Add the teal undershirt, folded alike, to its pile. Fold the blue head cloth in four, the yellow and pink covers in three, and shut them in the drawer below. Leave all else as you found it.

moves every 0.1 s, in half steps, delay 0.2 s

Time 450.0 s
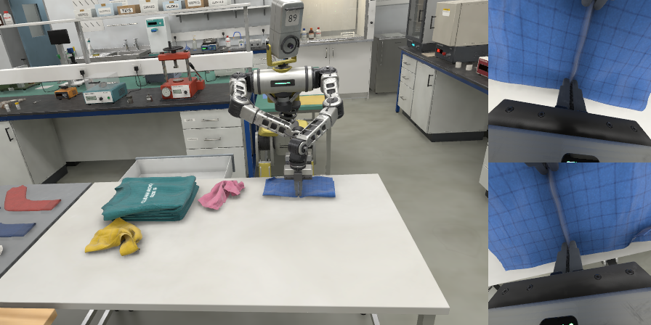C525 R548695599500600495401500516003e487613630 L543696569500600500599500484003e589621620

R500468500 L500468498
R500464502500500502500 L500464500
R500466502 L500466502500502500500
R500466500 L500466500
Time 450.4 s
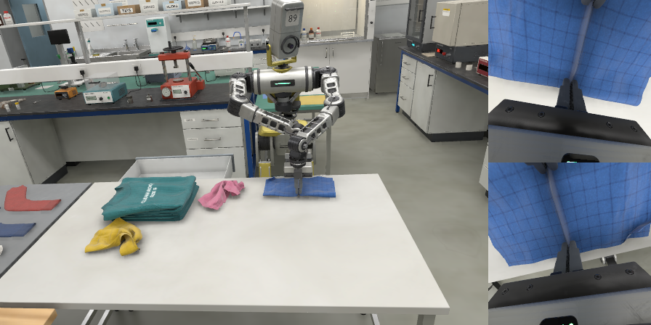C525 R547691599500600495401500516003e486611629 L543692569500600500599500484003e591619620

R500468500 L500466500
R500470500 L498468500
R500474502 L500474500
R500482502 L500482500
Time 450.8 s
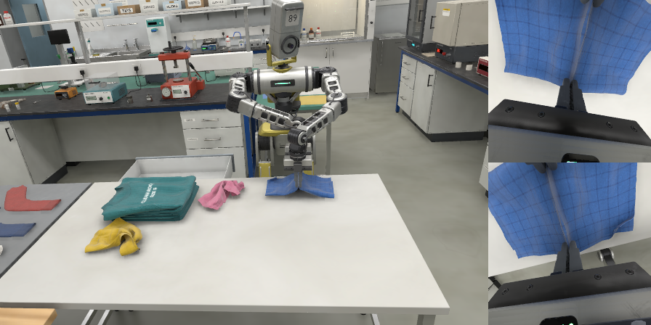C525 R547684599499600495401500516003e485607629 L543684569500600500599500484003e593615619

R500488500 L500486500
R500494500
L500498500
R500500500
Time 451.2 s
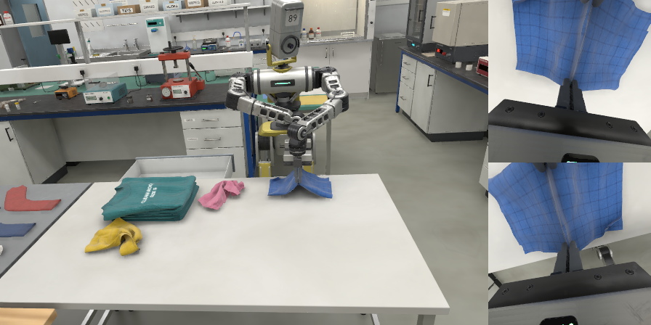C525 R547680599499600495401500516003e484604629 L543680569500600500599500484003e594613618

hold
R500500498500500500540
R499502494498500500540
R500504492496500499540
R498506489496500499540
